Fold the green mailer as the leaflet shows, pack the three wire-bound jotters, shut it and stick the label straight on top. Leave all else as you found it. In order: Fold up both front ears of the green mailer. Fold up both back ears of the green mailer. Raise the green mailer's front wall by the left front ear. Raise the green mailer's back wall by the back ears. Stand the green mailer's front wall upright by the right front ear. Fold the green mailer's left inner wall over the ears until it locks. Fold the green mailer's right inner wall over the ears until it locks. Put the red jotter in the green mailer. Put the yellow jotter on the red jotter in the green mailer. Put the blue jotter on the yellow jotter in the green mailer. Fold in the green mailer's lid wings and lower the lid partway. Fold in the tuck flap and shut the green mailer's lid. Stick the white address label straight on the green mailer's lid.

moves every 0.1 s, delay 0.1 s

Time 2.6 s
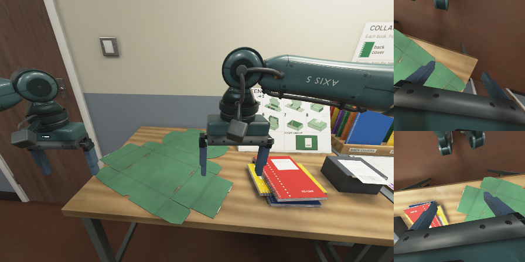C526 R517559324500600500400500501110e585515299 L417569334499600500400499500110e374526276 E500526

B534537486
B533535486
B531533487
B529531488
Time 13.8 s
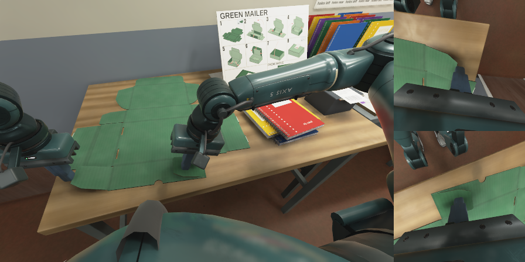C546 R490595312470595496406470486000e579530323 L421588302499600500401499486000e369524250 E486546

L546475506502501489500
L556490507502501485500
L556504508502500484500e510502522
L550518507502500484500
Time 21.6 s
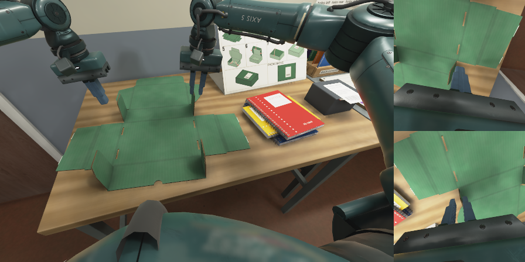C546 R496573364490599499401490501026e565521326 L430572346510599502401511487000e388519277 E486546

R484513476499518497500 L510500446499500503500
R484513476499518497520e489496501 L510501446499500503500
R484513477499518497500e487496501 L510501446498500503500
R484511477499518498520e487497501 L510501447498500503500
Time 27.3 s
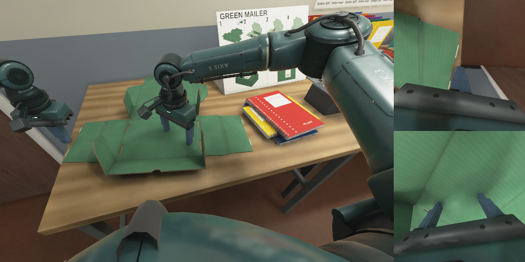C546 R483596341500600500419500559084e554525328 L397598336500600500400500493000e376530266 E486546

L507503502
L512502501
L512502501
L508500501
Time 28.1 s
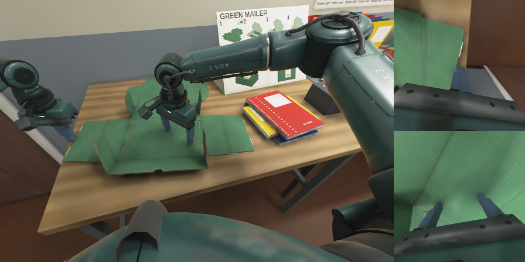C546 R483596341500600500419500559085e555525328 L400596336508600501401508494000e375531264 E486546

L507491502501500479500
L507492502501500479500
L507494502501501479500
L507496502502501479500
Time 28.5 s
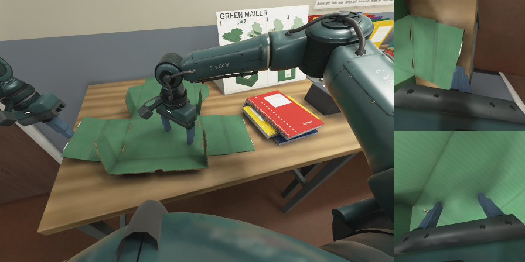C546 R483596342500600500419500559085e555525328 L401592336535594502406535494000e373534261 E486546

L508498502502500479500
L510500502501500481500
L516501502500500486500
L522501502
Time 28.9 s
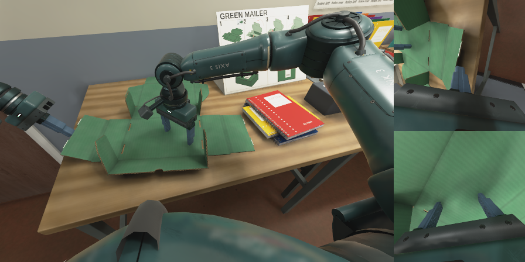C546 R484596342500600500420500559085e555525328 L403591336558581504419558495000e372539260 E486546

L526500502500501497500e501498501
L525497502
L525490502500500497500
L524483502500500496500
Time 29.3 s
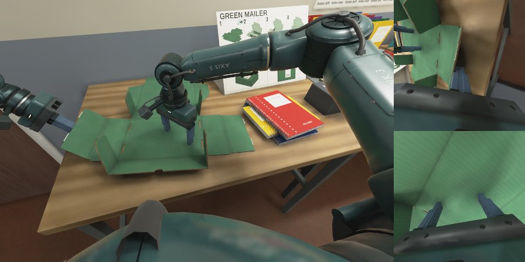C546 R483596342500600500420500559085e555525328 L413590337561579504421562495000e373538261 E486546

L524478502500501496500
L526478502500501497500
L533477502499500497500
L541477502499500497500
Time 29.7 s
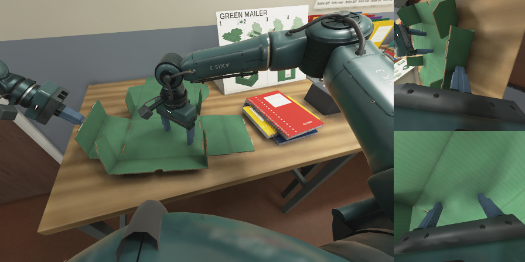C546 R483596342500600500420500559085e555525328 L422581338565576505424565496000e373536262 E486546

L542483502e507492511
L534488501500501500500e507491511
L503484499499500507500e503484503
L473477498499500514500e501477499
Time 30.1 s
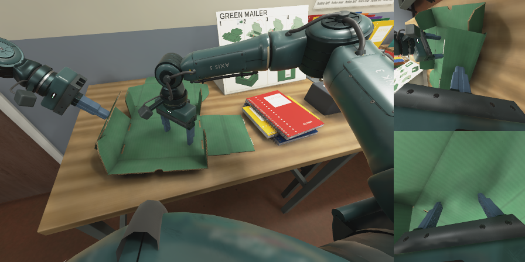C546 R483596341500600500420500559085e554525328 L437574339566575504425566496000e376532266 E486546

L464473499499500518500e502474498
L475477497498500519500e505475501
L492488484498500520500e502478496
L506501470498500519500e497482488
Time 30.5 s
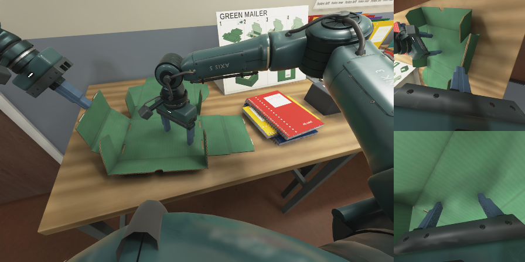C546 R483596341500600500420500559085e554525328 L425563337544590503411545494000e376522264 E486546

L516510459499500518500
L520513454499500516500
L522514452498501516500
L522514452498500516500
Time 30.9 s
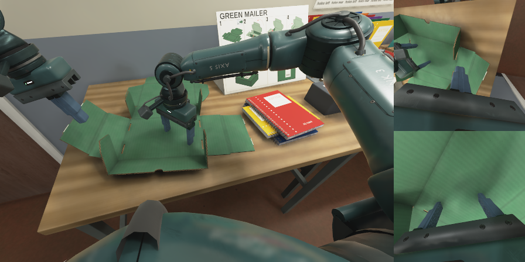C546 R483596342500600500420500559085e554525328 L432567319521598502402521494000e375517259 E486546

L522513456498500515500e507485504
L519512462498500512500e509486507
L511507477498500507500e507491506
L504503492499500503500
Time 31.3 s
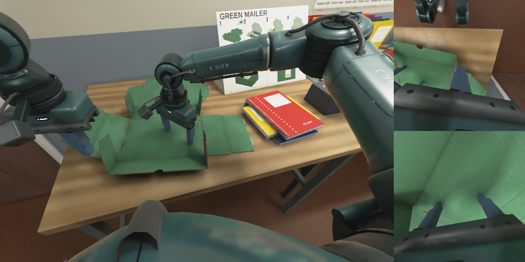C546 R483596342500600500420500559085e554525328 L441572302501600501400501494000e377512261 E486546

hold
hold
hold
L499501501
L500509501
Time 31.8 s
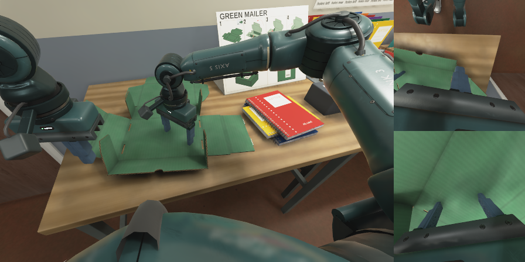C546 R483596342500600500420500559085e554525328 L441572301500600500400500494000e378512261 E486546

L502525501500499500500
L503526507
L501513519
L498498531
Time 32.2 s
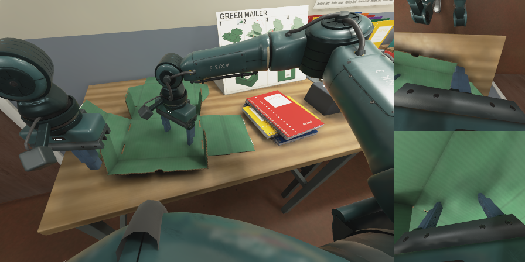C546 R483596342500600500420500559085e555525328 L442579303500600500400500493000e379515265 E486546

L497493537
L497496539e513499516
L497503539e514500517
L497510537e513504517
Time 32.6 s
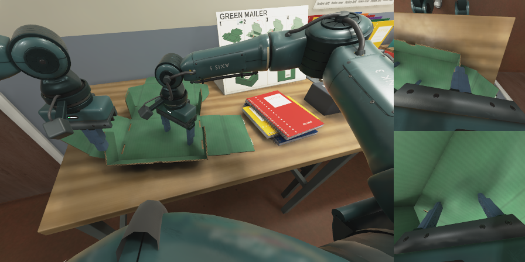C546 R483596342500600500420500559085e554525328 L441577317500600500400500493000e384515272 E486546

L498515532e511507515
L498514523
hold
hold
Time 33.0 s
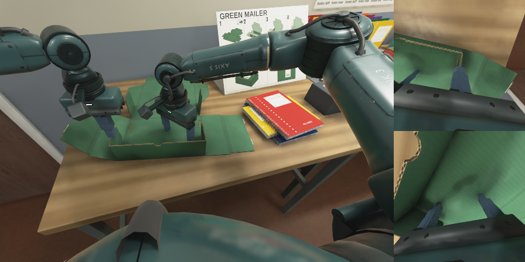C546 R483596342500600500420500559085e554525328 L440581328500600500400500493000e387517276 E486546

hold
L500488497
L500474497501500500500
L499473515505500500500
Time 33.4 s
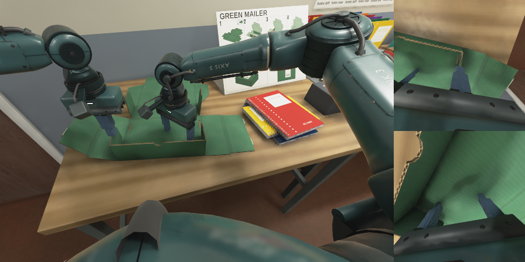C546 R483596341500600500420500559085e555525328 L440578327500600500400500493000e387515275 E486546

L498483537508500500500
L498492551509500500500e517497515
L498498555510500500500
L498500557510500501500
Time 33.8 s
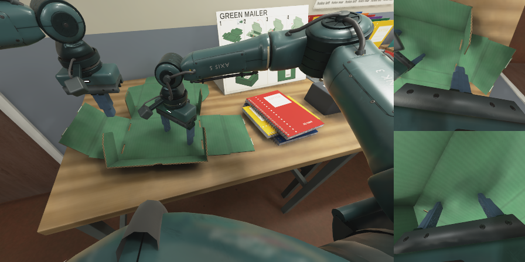C546 R483596342500600500420500559085e554525328 L439571342499599511400500493000e393514280 E486546

L498501556510500501500
L498501557511501501500e524507519
L497501556511501501500e525507518
L497500552510500501500e526508517
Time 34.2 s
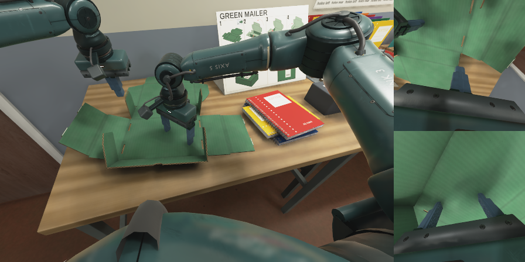C546 R483596342500600500420500559085e555525328 L438571365498597525400500494000e403517288 E486546

L498500546509500500500e525509516
L499501529
hold
L500501502501500500500
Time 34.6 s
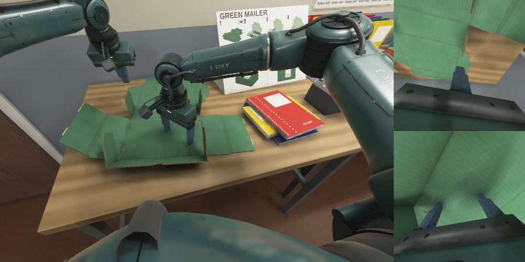C546 R483596341500600500420500559085e554525328 L437571380498594533400500494000e410520292 E486546

hold
hold
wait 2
L499502502
hold
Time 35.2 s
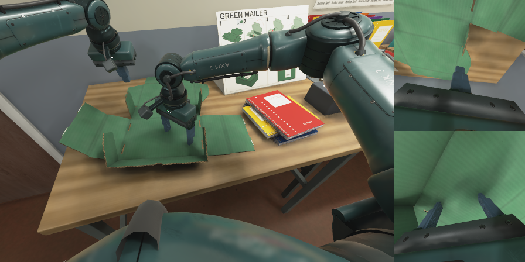C546 R483596342500600500420500559085e555525328 L438571380498594534400500494000e410519292 E486546

hold
L500502501
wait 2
L499517503
L499532503
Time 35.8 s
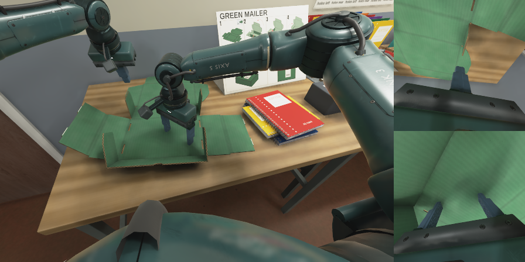C546 R483596342500600500420500559085e554525328 L437571380498594534400500494000e410521293 E486546

L500534498
L501521491
L500504482
L501491474
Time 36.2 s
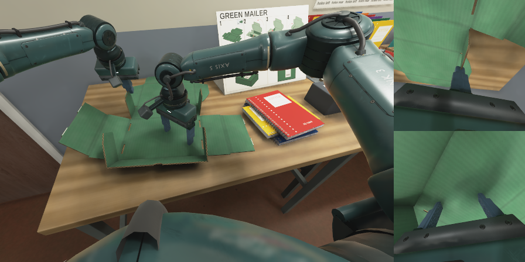C546 R483596341500600500419500559085e554525328 L438582379498594535400500494000e405524291 E486546

L501488467e478482484
L502491465
L503498463
L503504463497499500500
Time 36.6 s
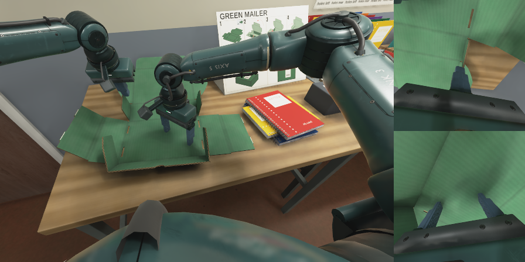C546 R483596341500600500419500559085e554525328 L438576366498593537400500494000e396518284 E486546

L502512466
L501518470
L500523476
L499524482e492504494
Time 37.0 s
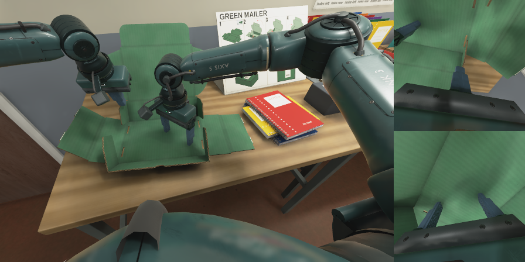C546 R483596342500600500419500559085e554525328 L440577353498593536400500493000e390517279 E486546

L498521490e497503498
hold
hold
hold
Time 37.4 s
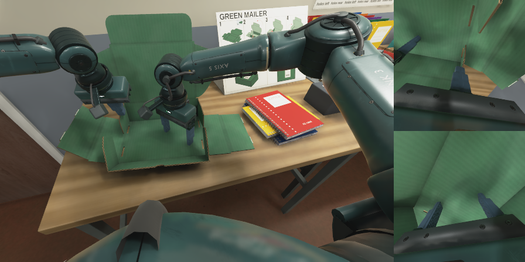C546 R483596342500600500419500559085e554525328 L440579349498594535400500493000e389516278 E486546

L497513501
R501508500500501500489 L497513497
R502496499 L497513498
R503483496500503501484
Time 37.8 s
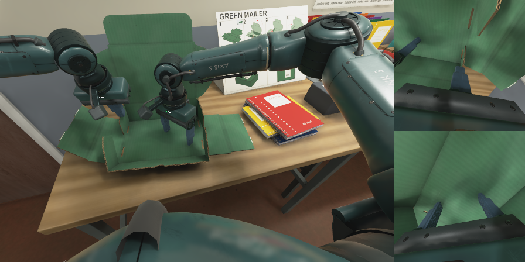C546 R483596341501600500419500559078e554525328 L440580347498594534400500493000e388517277 E486546

R505471492502508502500
R510470487503513502500e516477494
R513477485503517502500
R514482485504518502497
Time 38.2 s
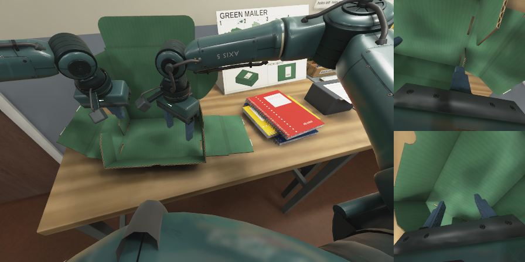C546 R486586337498600503428497569069e561517325 L440582347498594535400500493000e388517276 E486546

R514485485504518502500
R514485485504518502500
R514485485504518502500
R514484486504518502497
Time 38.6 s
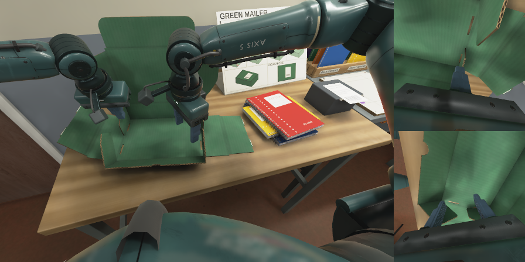C546 R492579330497599510448489585066e568511322 L440582347498594535400500493000e388517276 E486546

R514485486503518502500
R514486486503519502500
R515489487503518502500e512485489
R516494490503517502500e513489490
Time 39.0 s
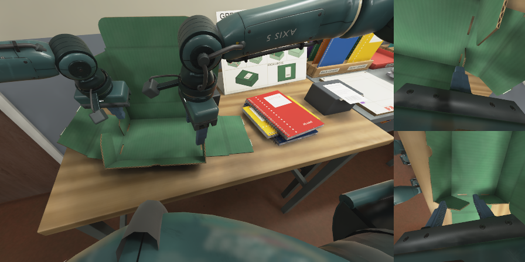C546 R498573324497599517473483595063e574505318 L440582347498594535400500493000e388517276 E486546

R518503496502516502500
R518510504501514502500
R510508517500509502500
R502504528498504501500
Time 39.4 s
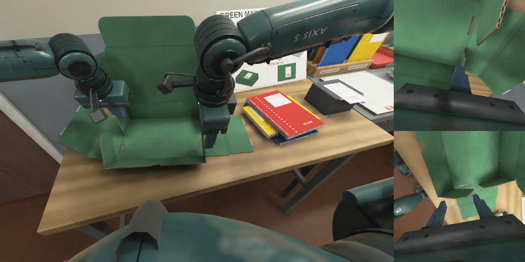C546 R505574323497598520494480598063e580506316 L440582347498594535400500493000e388517276 E486546

R497503532494501499500
R496506530491500498500
R496511527490500498500
R497514524490500499500
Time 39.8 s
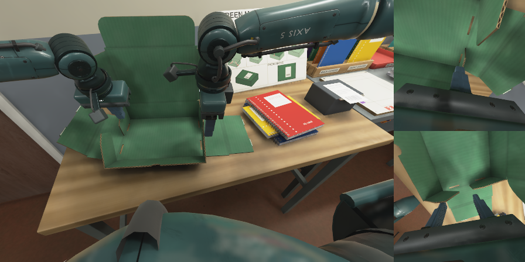C546 R504576336499599511496489599063e577511319 L440582347498594535400500493000e388517276 E486546

R497516519492500499500
R497515516494500499500 L499501501
R498510509 L497491503499500500500
L492480504498500500510
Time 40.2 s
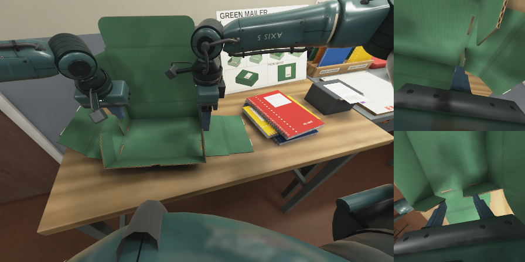C546 R503581344500600500496500600062e574515322 L440581347498594534400500493000e388517277 E486546

L482479495493500498509
L471486483487499496515
R501505500499500500500 L465493476483499495500e484500482
L463494475483499495513e485501483
